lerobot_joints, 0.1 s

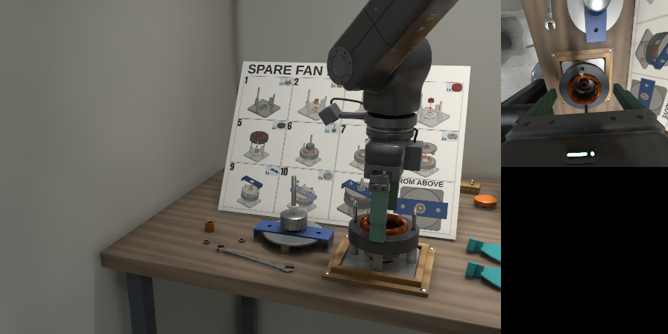R joints -57 23 111 0 46 -34, 305 255 79, 0 0 -100, 100 1 0, 110. Torso joints 435. Base. Camera -423 157 383, 88 37 -30, 38 -92 -2
{"j1.pos": -56.7, "j2.pos": 23.4, "j3.pos": 111.0, "j4.pos": 0.1, "j5.pos": 45.6, "j6.pos": -33.8, "grip.pos": 100, "t1.pos": 435.3, "forward.pos": 0.0, "left.pos": 0.0, "turn_left.pos": 0.0}

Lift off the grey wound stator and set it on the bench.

{"j1.pos": -56.7, "j2.pos": 25.7, "j3.pos": 111.9, "j4.pos": 0.1, "j5.pos": 42.3, "j6.pos": -33.8, "grip.pos": 100, "t1.pos": 435.4, "forward.pos": 0.0, "left.pos": 0.0, "turn_left.pos": 0.0}
